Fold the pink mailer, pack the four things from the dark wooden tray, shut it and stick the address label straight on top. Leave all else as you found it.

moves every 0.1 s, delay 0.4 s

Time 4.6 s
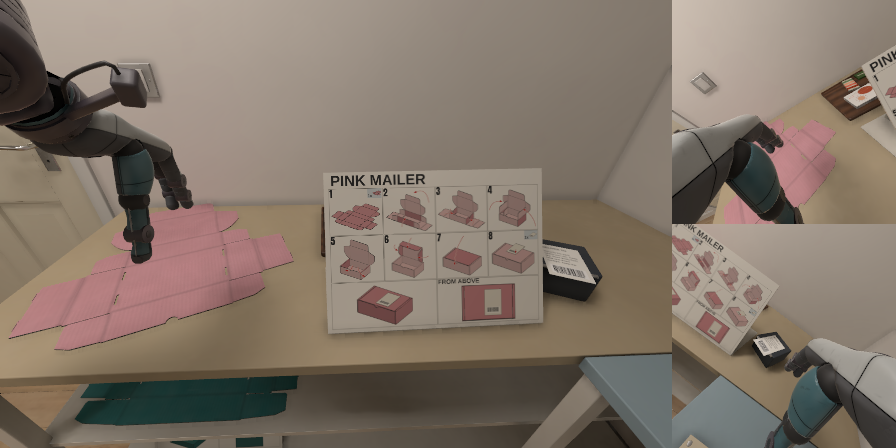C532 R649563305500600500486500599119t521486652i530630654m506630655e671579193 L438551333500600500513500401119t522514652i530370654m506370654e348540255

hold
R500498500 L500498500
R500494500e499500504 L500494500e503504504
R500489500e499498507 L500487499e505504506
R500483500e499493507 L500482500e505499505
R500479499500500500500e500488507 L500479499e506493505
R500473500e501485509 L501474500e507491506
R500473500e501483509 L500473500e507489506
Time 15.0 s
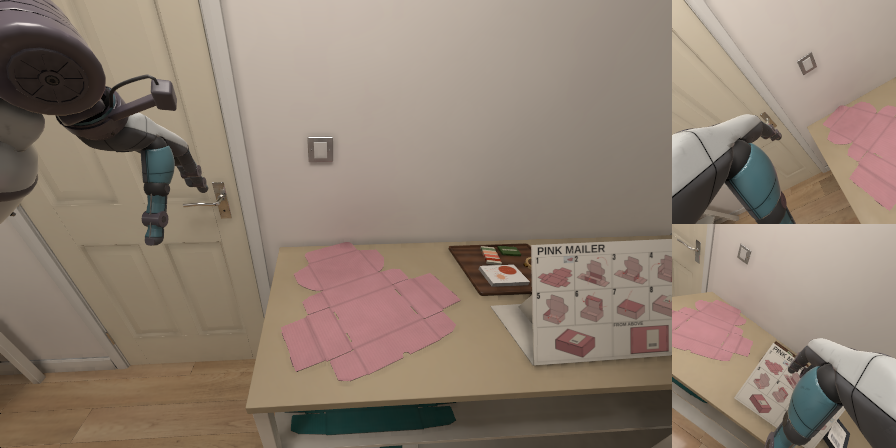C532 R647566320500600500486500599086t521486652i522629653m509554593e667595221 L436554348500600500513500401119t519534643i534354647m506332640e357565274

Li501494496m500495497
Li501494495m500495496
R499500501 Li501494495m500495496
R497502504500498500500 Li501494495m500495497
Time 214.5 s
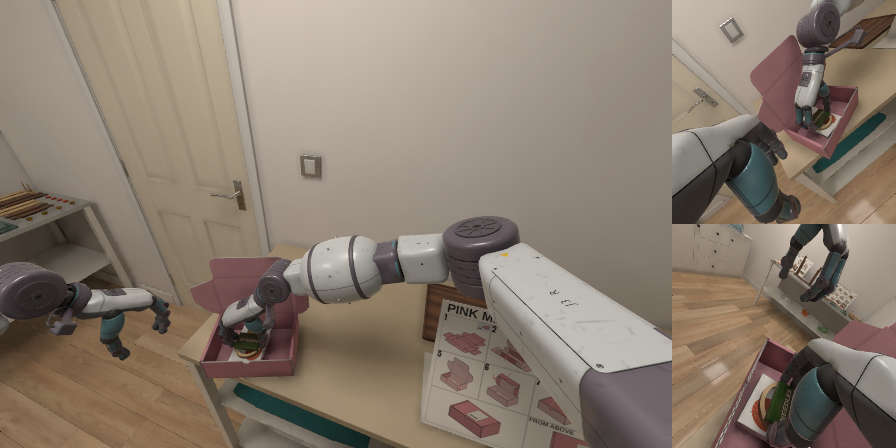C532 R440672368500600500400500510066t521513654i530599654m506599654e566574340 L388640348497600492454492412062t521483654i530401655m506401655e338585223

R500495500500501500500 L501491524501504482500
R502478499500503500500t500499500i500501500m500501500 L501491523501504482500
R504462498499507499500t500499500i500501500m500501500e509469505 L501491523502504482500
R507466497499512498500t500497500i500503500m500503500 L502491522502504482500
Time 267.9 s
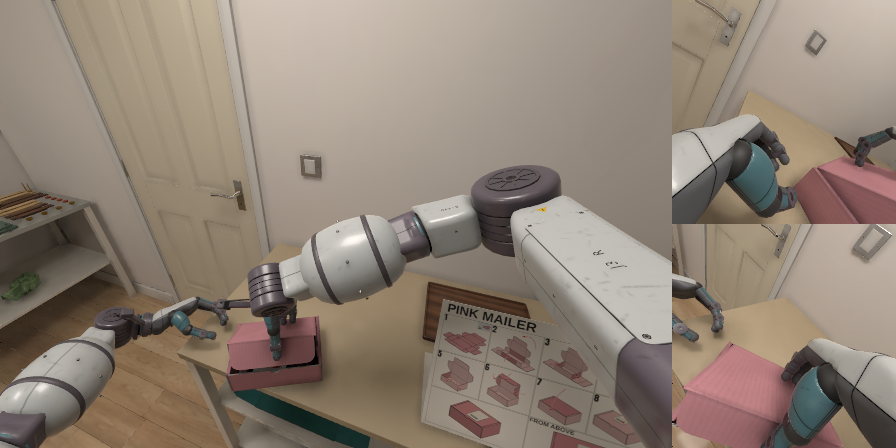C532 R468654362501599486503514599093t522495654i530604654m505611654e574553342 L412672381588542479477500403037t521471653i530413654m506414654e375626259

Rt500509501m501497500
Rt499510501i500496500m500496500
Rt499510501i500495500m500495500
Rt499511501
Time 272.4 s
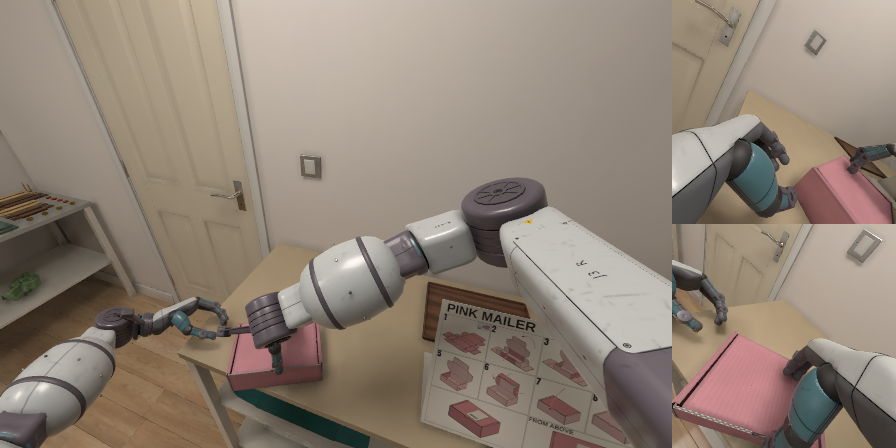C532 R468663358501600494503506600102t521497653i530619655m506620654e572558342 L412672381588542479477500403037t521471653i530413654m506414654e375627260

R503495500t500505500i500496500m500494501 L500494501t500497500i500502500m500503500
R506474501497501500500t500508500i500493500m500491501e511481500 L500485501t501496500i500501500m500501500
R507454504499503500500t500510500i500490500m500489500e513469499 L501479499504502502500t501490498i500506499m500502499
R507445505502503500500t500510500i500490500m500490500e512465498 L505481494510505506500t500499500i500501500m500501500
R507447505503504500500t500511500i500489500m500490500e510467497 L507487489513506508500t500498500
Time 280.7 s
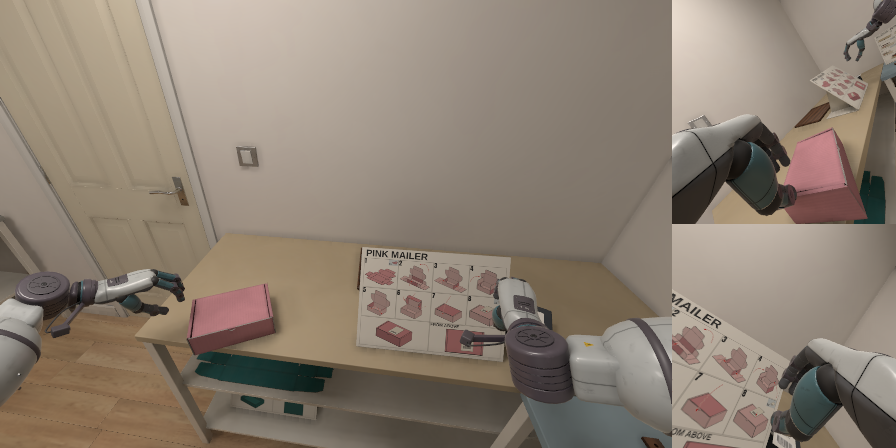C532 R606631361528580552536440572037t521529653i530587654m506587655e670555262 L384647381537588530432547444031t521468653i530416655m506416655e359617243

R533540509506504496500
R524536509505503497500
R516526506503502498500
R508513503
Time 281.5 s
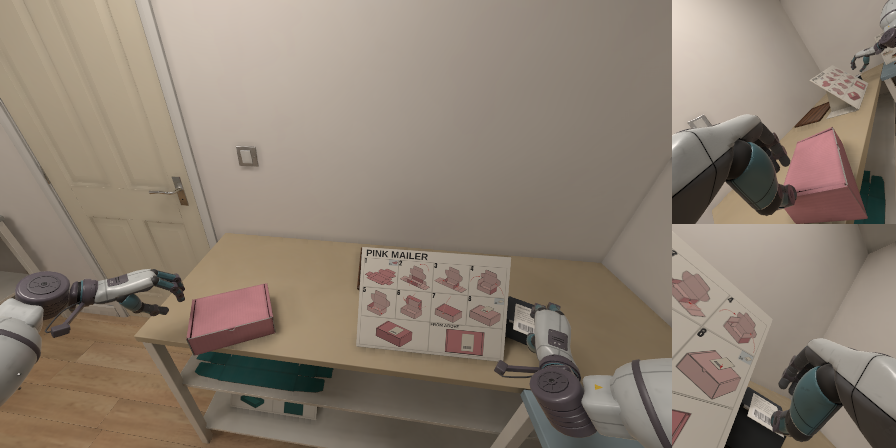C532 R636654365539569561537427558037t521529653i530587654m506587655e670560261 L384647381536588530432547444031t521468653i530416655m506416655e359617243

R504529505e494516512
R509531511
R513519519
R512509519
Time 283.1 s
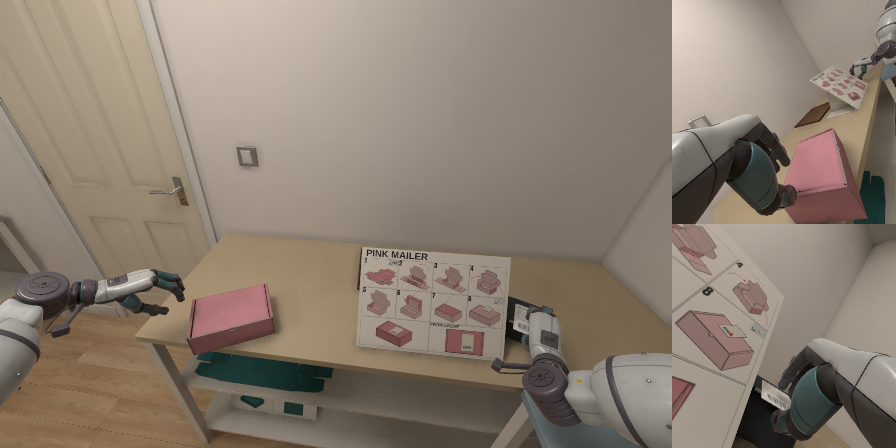C532 R643665374539569561537427558030t522532653i530583655m506583655e666566268 L384647381537588530432547444031t521468653i530416655m506416655e359617243

R499500498t500504500i500495500m500495500
R499500498t500504500i500495500m500495500
R499500498t500504500i500495500m500495500
R498500498t499504500i500495500m500495500
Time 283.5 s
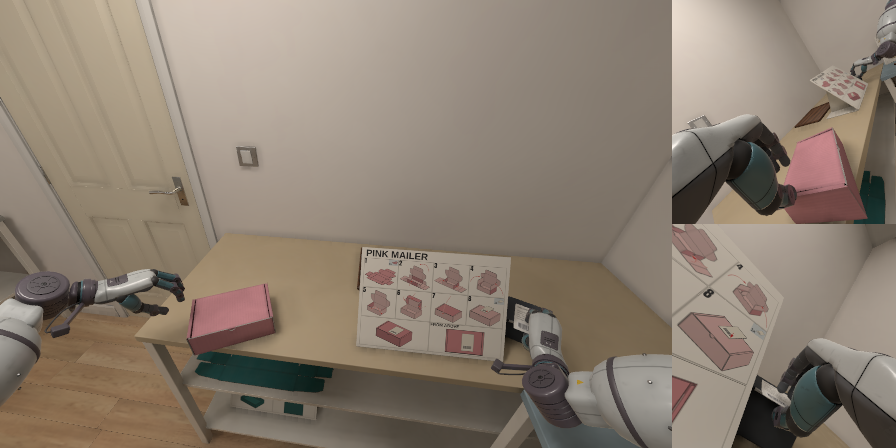C532 R642665373539569561537427558022t522536653i530578655m506577655e666566268 L384647381537588530432547444031t521468653i530416655m506416655e359617243

Rt499504500i500495500m500494500
R499499498t500504500i500494500m500494500
Rt500504500i500495500
R499499498t500502500m500499499
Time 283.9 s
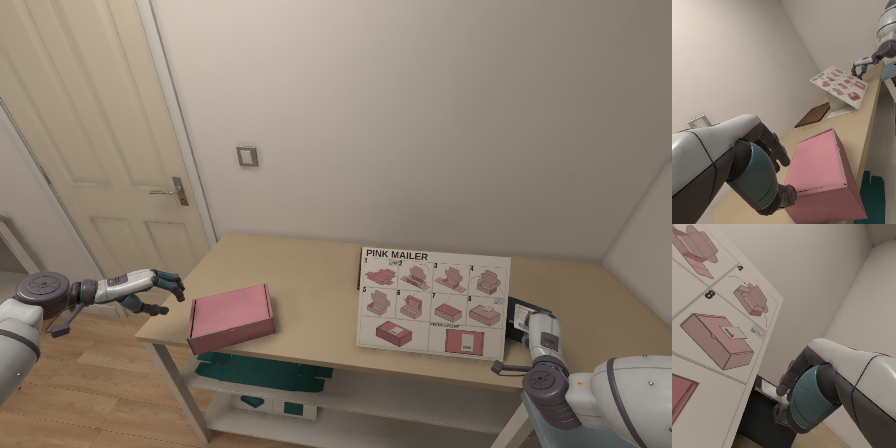C532 R642665372539569561537427558011t522541653i530572655m506571655e667566268 L384647381537588530432547444031t521468653i530416655m506416655e359617243

R500499499t500505498i500496498m500497498
Rt501510497i500493497m500495498
Rt501513496i500491496m500494498
Rm500495497
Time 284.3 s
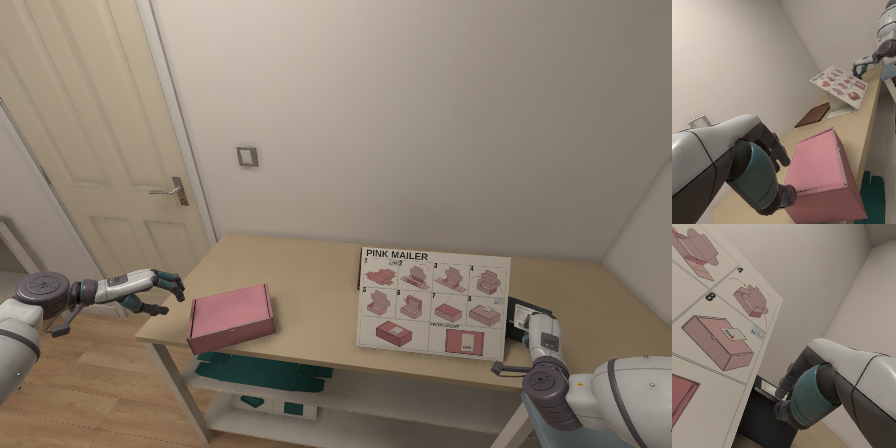C532 R641665372539569561537427558002t521544653i530567655m506567656e667566267 L384647381537588530432547444031t521468653i530416655m506416655e359617243

Rt501512496i499490496m501494497
R500499500
R501491502500500500500
R502482504
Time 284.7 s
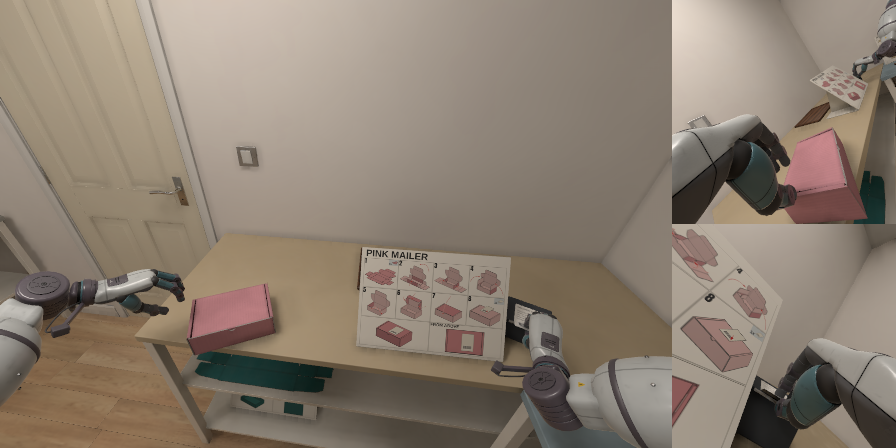C532 R641664372540568561537427558000t522547653i530566655m506566655e667566267 L384647381537588530432547444031t521468653i530416655m506416655e359617243

R503476505
R504475506
R504476506
R504476506
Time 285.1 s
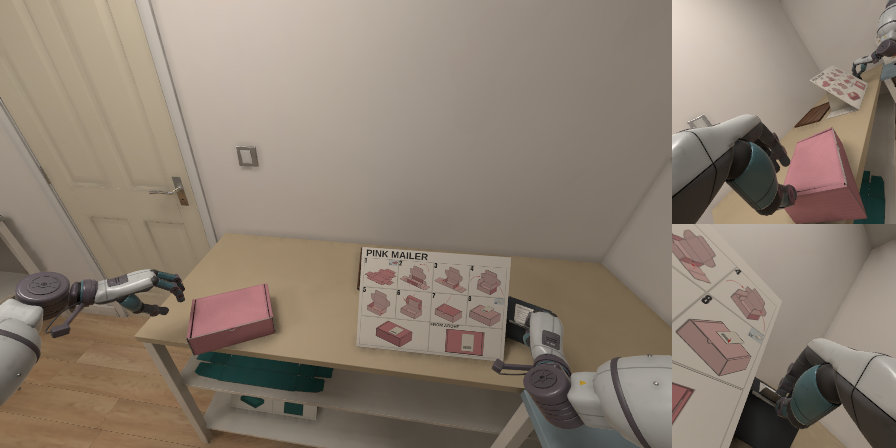C532 R642662372540568561537427558000t521548652i529564654m506565654e667565266 L384647381537588530432547444031t521468653i530416655m506416655e359617243

R504476506
R504477506
R503477505
R503477504
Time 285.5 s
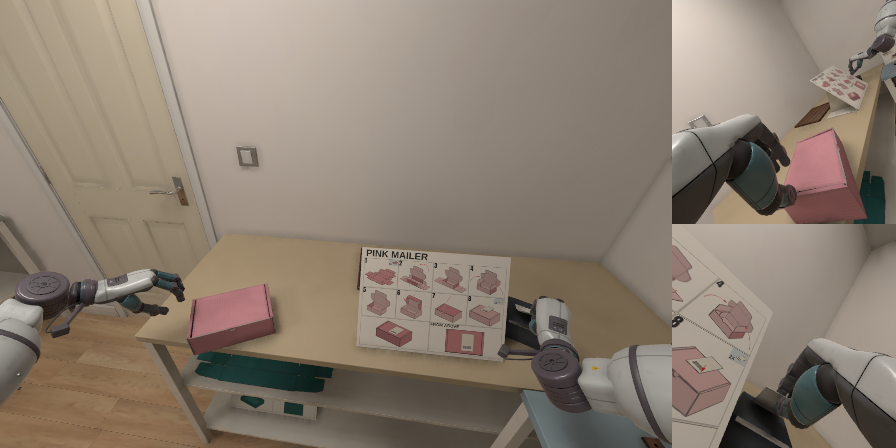C532 R643651375540568561537427558000t521548652i529564654m506564654e670561260 L384647381537588530432547444031t521468653i530416655m506416655e359617243

R502480503
R502486502
R501493501
hold
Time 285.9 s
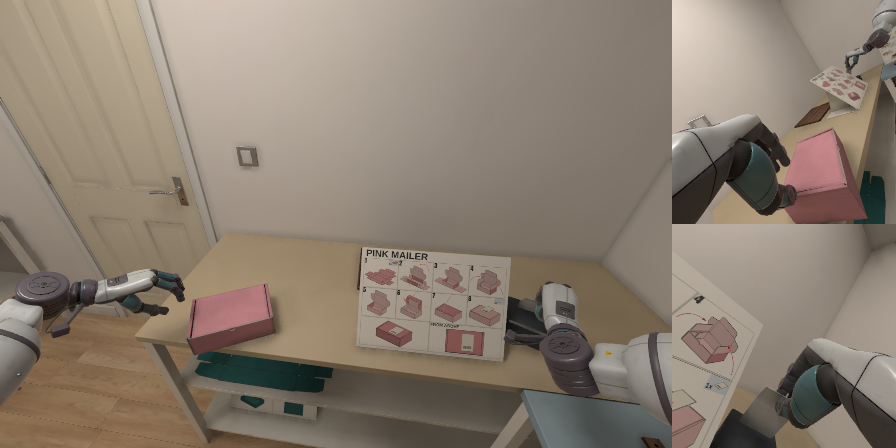C532 R645642377540568561537427558000t521548652i529564654m506564654e671558256 L384647381537588530432547444031t521468653i530416655m506416655e359617243

hold
R496484485500497500500
R493468470500495500500
R489460462500495500500
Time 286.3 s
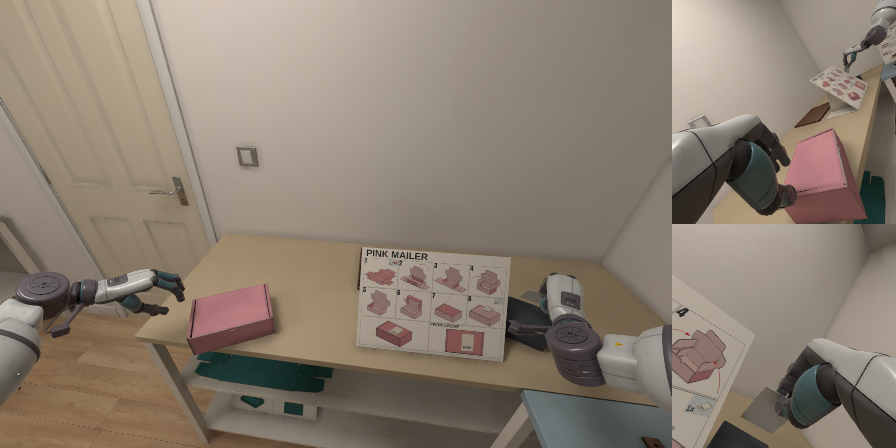C532 R645637378540569561537427558000t521548652i529564654m506564654e672557253 L384647381537588530432547444031t521468653i530416655m506416655e359617243

R482463464500494500500e507489453
R469471474500493500500e503496469
R458481484500493500500
R451490493500494500500
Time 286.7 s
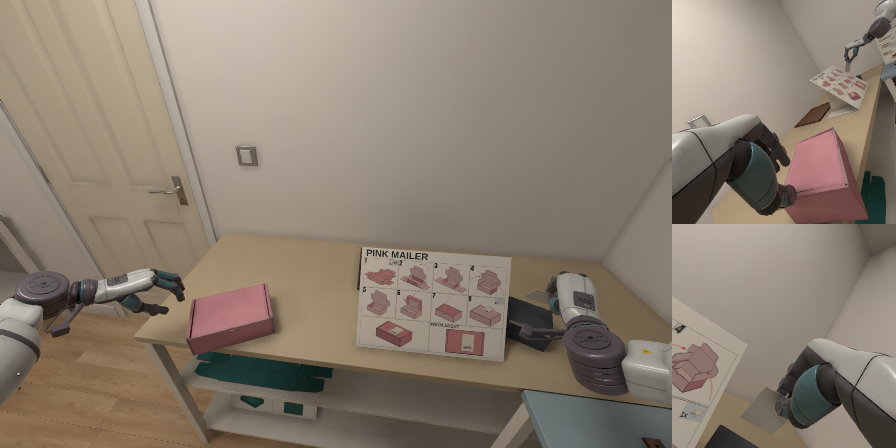C532 R642627368537569563534427560000t521548652i529564654m506564654e675552240 L384647381537588530432547444031t521468653i530416655m506416655e359617243

R447496499500494500500
R446499502500494500500
R446501503499495500500
R447502503499495500500
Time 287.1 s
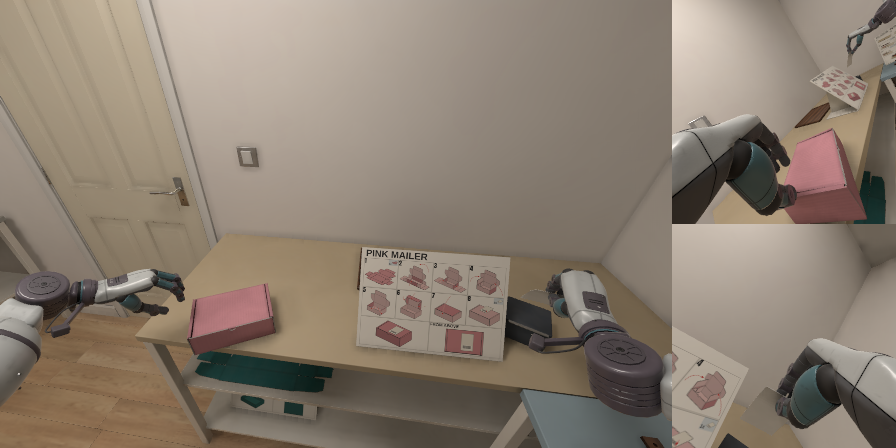C532 R626617360531568566528427562000t521548652i529564654m506564654e676551234 L384647381537588530432547444031t521468653i530416655m506416655e359617244

R446501504500495500500
R447501504500495500500
R446502503499495500500e484510549
R446501503499494500500e479509550
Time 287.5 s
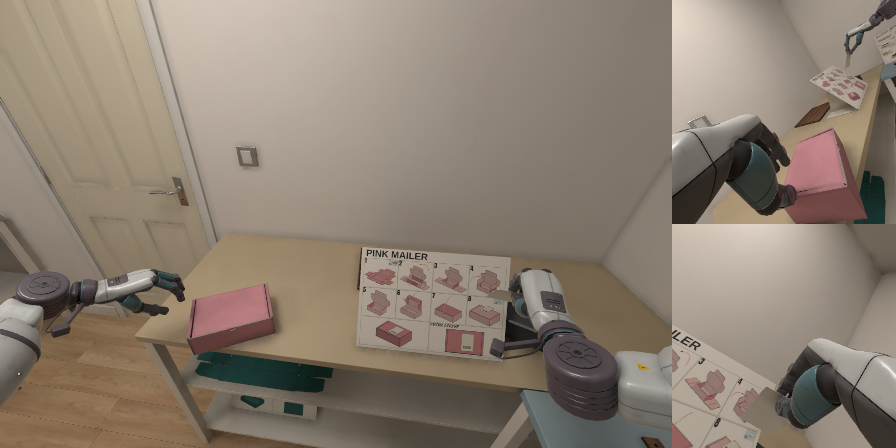C532 R606617361526569568524427565000t521548652i529564654m506564654e674554246 L384647381536588530432547444031t521468653i530416655m506416655e359617244

R446501504500494500500e476511550
R447501503500495500500e474513548
R447502503500495500500e471513548
R447501503500495500500e469512547
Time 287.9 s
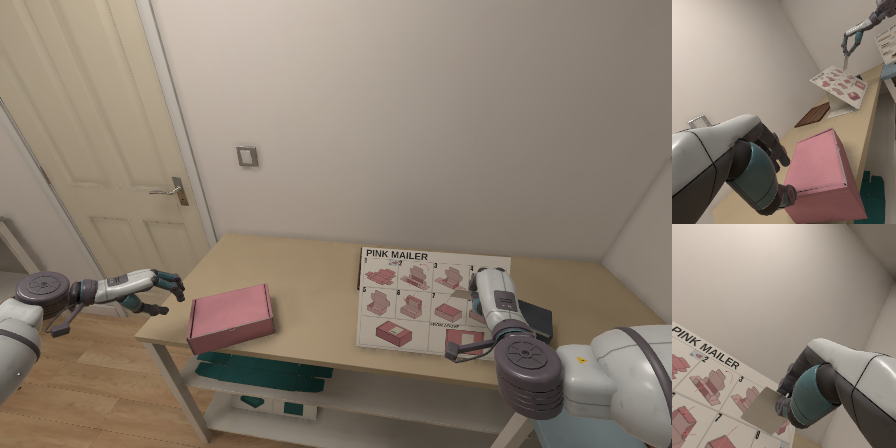C532 R583618362521569569519428567000t521548652i529564654m506564654e668559265 L384647381536588530432547444031t521468653i530416655m506416655e359617243

R446501503499495500500e466513545
R446501503499495500500e464513543
R446500504500494500500e462511541
R447502503500494500500e461511538
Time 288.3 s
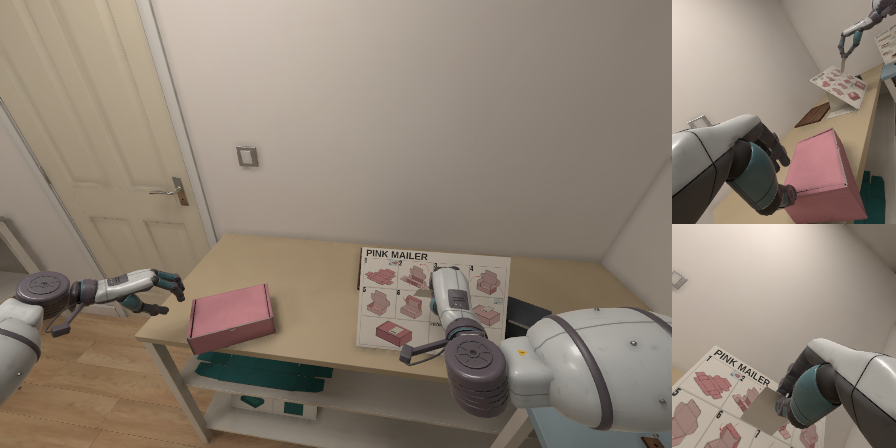C532 R560618364516569571514427568000t521548652i529564654m506564654e657564287 L384647381536588530432547444031t521468653i530416655m506416655e359617244

R447501504500495500500e459511535
R447502505500495500500e458510533
R447504506499494500500e458510530
R448507508499494500500e459511527
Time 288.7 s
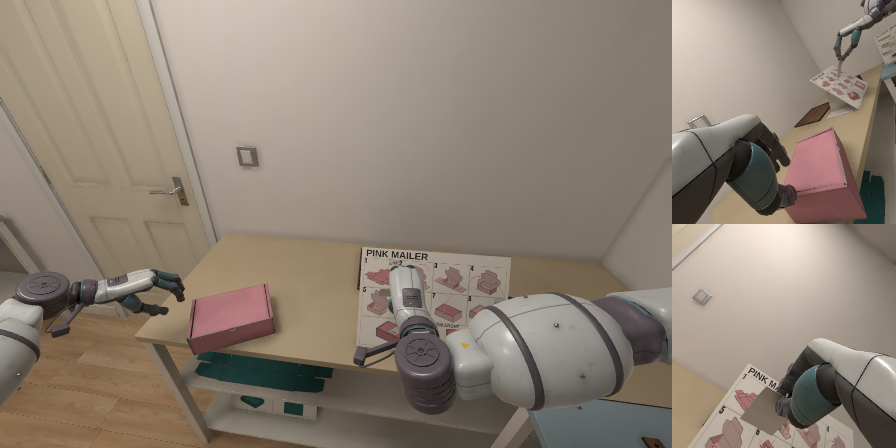C532 R537619365510569571508428569000t521548652i529564654m506564654e642569305 L384647381536588530432547444031t521468653i530416655m506416655e359617243

R448506510500494501500e458510524
R449509512500495501500e458509521
R450511513500495500500e459509518
R450511514500494500500e461508515
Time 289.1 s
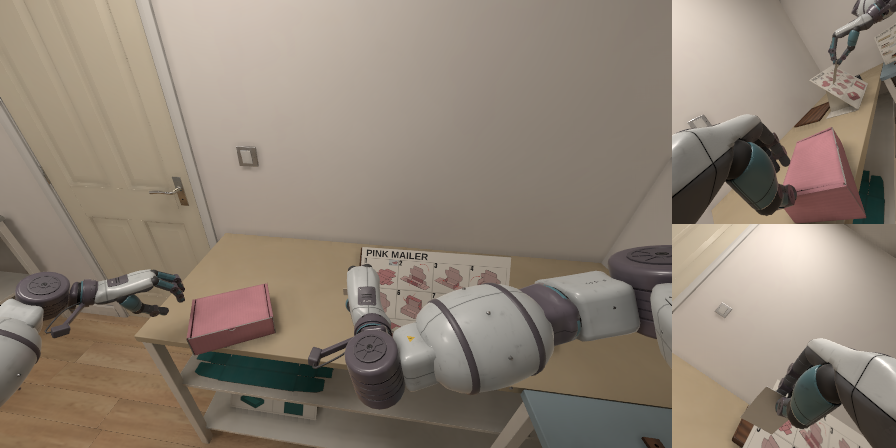C532 R514620367505570571503429570000t521548652i529564654m506564654e624574319 L384647381536588529432547444031t521468653i530416655m506416655e359617243

R451513515500494500500e462508514
R452513516500494500500e462508512
R451513516500494500500e462508510
R451512516500494501500e462507509
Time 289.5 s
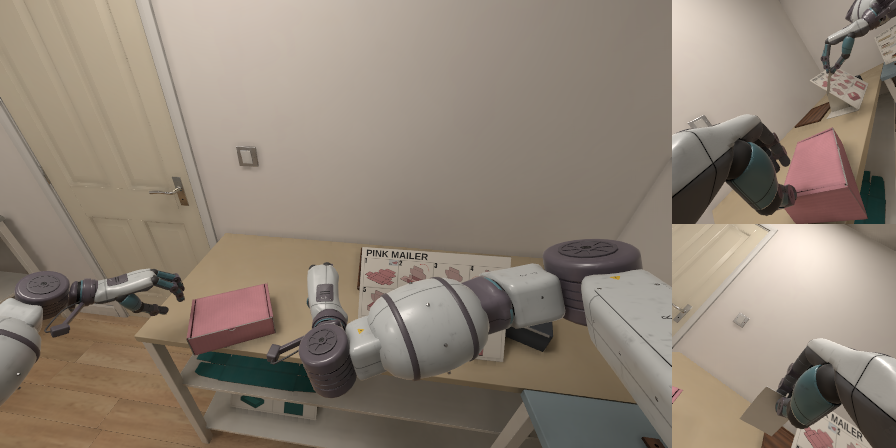C532 R492624373500570571498429570000t521548652i529564654m506564654e606578329 L384647381536588530432547444031t521468653i530416655m506416655e359617243

R451512515500494501500e462506507
R452513515499494500500e463507506
R451511516500494500500e462506504
R452514516500494501500e462507503
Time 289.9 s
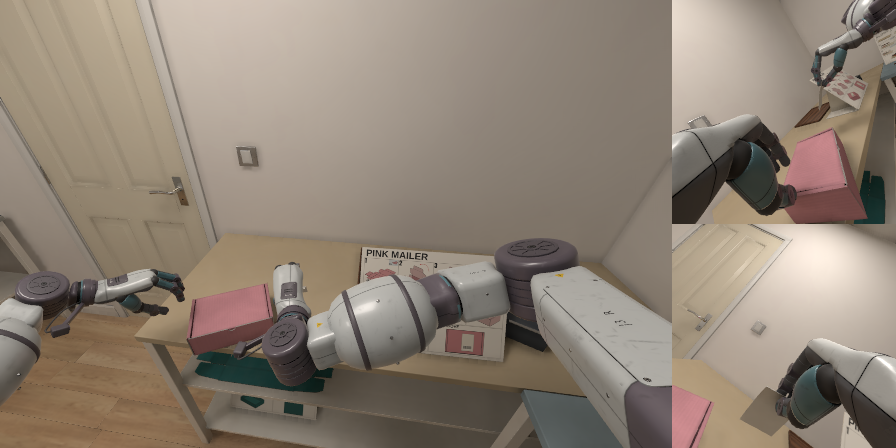C532 R468630380494570571491429570000t521548652i529564654m506564654e584582335 L384647381536588530432547444031t521468653i530416655m506416655e359617243

R451512516500494501500e461505502
R452513516500494500500e461506500
R453512516500494500500e462506499
R462510513500495501500e469505498
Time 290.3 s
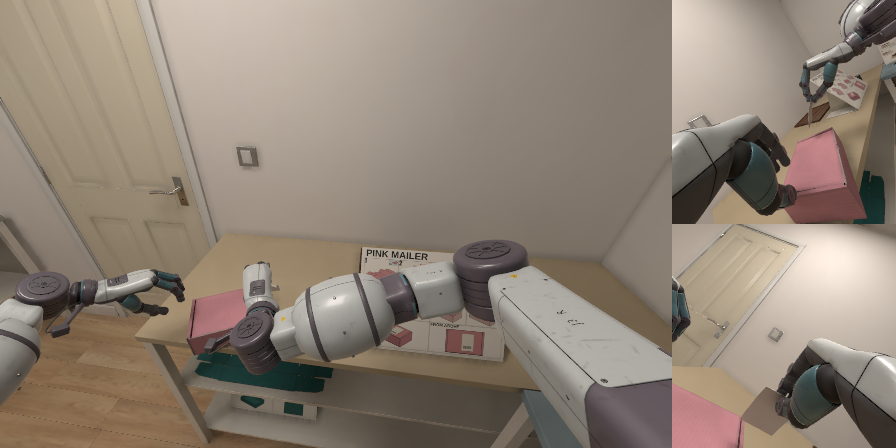C532 R449635386490570570486429569000t521548652i529564654m506564654e572584337 L384647381536588530432547444031t521468653i530416655m506416655e359617243

R473507509e478503498
R487503505500498501500
hold
R501500501
